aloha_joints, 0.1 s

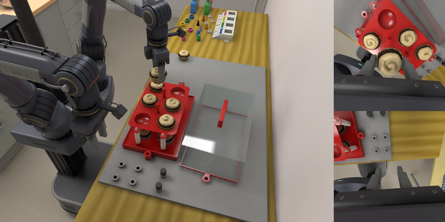R joints -8 1 -10 90 -20 88 -2, 381 -327 263, 0 0 -100, 0 -100 0, 36. L joints -49 32 -22 74 -6 86 64, 449 18 251, 0 0 -100, 56 -83 -1, 59. Torso joints 510. Base. Camera 665 -670 800, -18 67 -72, 97 26 0
[-0.853, 0.559, -0.385, 1.289, -0.106, 1.505, 1.114, 0.53, -0.133, 0.022, -0.179, 1.575, -0.342, 1.531, -0.034, 0.32, 0.510, 0.000, 0.000, 0.000]

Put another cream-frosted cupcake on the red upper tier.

[-0.920, 0.628, -0.362, 1.206, -0.075, 1.543, 1.230, 0.53, -0.133, 0.022, -0.179, 1.575, -0.342, 1.531, -0.035, 0.33, 0.510, 0.000, 0.000, 0.000]
